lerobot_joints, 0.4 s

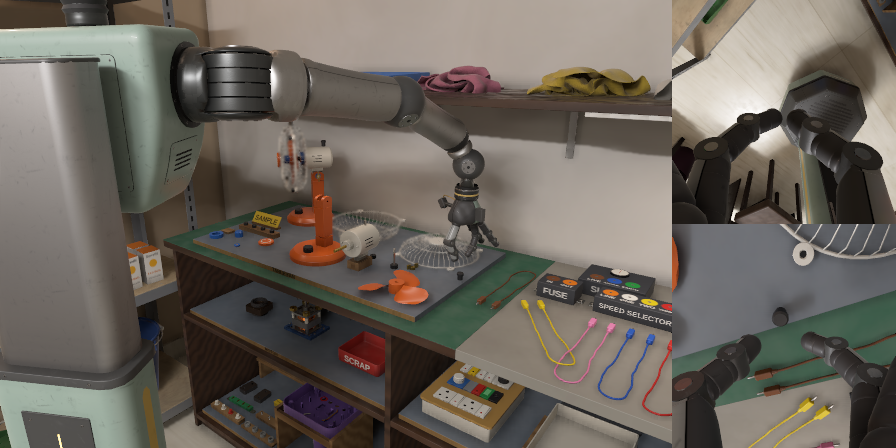R joints 83 46 -127 33 -60 31 131, 562 -621 869, 0 1 -100, 71 -70 -1, 31, tips 0 -28 145, 23 98 133, 0 21 146, -23 102 130. L joints -43 120 18 121 -54 5 -117, 409 395 965, -1 0 -100, 25 -97 -1, 3, tips 0 11 145, 23 -103 129, 0 -9 146, -23 -103 129. Torso joints 809. Base. Camera -724 -541 1369, 93 18 -31, 19 -98 -2
{"right_j1.pos": 83.1, "right_j2.pos": 46.2, "right_j3.pos": -126.7, "right_j4.pos": 32.5, "right_j5.pos": -60.0, "right_j6.pos": 31.4, "right_j7.pos": 131.2, "right_grip.pos": 25, "right_thumb_x.pos": 0.0, "right_thumb_y.pos": -27.9, "right_thumb_z.pos": 144.8, "right_index_x.pos": 23.0, "right_index_y.pos": 98.4, "right_index_z.pos": 132.9, "right_middle_x.pos": 0.0, "right_middle_y.pos": 21.3, "right_middle_z.pos": 146.0, "right_ring_x.pos": -23.0, "right_ring_y.pos": 102.1, "right_ring_z.pos": 129.7, "left_j1.pos": -43.2, "left_j2.pos": 120.4, "left_j3.pos": 17.8, "left_j4.pos": 120.9, "left_j5.pos": -54.5, "left_j6.pos": 4.5, "left_j7.pos": -117.0, "left_grip.pos": 2, "left_thumb_x.pos": 0.0, "left_thumb_y.pos": 11.4, "left_thumb_z.pos": 145.0, "left_index_x.pos": 23.0, "left_index_y.pos": -102.5, "left_index_z.pos": 129.1, "left_middle_x.pos": 0.0, "left_middle_y.pos": -9.1, "left_middle_z.pos": 146.4, "left_ring_x.pos": -23.0, "left_ring_y.pos": -102.5, "left_ring_z.pos": 129.1, "t1.pos": 809.1, "forward.pos": 0.0, "left.pos": 0.0, "turn_left.pos": 0.0}

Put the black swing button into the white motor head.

{"right_j1.pos": 82.2, "right_j2.pos": 45.9, "right_j3.pos": -126.5, "right_j4.pos": 32.1, "right_j5.pos": -59.4, "right_j6.pos": 31.4, "right_j7.pos": 131.5, "right_grip.pos": 25, "right_thumb_x.pos": 0.0, "right_thumb_y.pos": -26.2, "right_thumb_z.pos": 145.1, "right_index_x.pos": 23.0, "right_index_y.pos": 102.6, "right_index_z.pos": 128.8, "right_middle_x.pos": 0.0, "right_middle_y.pos": 23.6, "right_middle_z.pos": 146.4, "right_ring_x.pos": -23.0, "right_ring_y.pos": 102.7, "right_ring_z.pos": 129.1, "left_j1.pos": -43.3, "left_j2.pos": 120.4, "left_j3.pos": 17.9, "left_j4.pos": 120.8, "left_j5.pos": -54.4, "left_j6.pos": 4.6, "left_j7.pos": -117.0, "left_grip.pos": 2, "left_thumb_x.pos": 0.0, "left_thumb_y.pos": 11.5, "left_thumb_z.pos": 144.5, "left_index_x.pos": 23.0, "left_index_y.pos": -102.4, "left_index_z.pos": 129.2, "left_middle_x.pos": 0.0, "left_middle_y.pos": -9.2, "left_middle_z.pos": 146.3, "left_ring_x.pos": -23.0, "left_ring_y.pos": -102.4, "left_ring_z.pos": 129.2, "t1.pos": 809.0, "forward.pos": 0.0, "left.pos": -0.1, "turn_left.pos": 0.0}
